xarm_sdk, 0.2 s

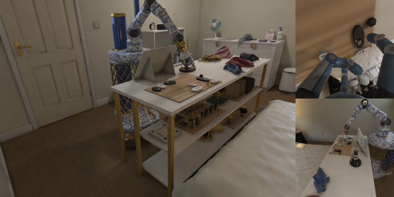R 603 119 868, 27 25 -93, 71 61 37, 82, tips 0 28 102, 52 30 147, -52 30 147. Base. Camera 1458 -1053 1249, -70 59 -40, 66 75 -5
arm.set_servo_cartesian([602.9, 119.4, 867.7, 158.4, -0.8, 130.9])
arm.set_gripper_position(493)
arm.move_thumb(0.0, 27.6, 101.7)
arm.move_index(52.0, 29.8, 146.5)
arm.move_middle(-52.2, 29.7, 146.6)
base.move(0.0, 0.0, 0.0)

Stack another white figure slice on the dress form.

arm.set_servo_cartesian([629.4, 78.4, 851.3, 159.2, -0.2, 109.7])
arm.move_thumb(0.0, 28.1, 101.1)
arm.move_index(52.3, 29.8, 146.3)
arm.move_middle(-52.7, 30.4, 146.4)
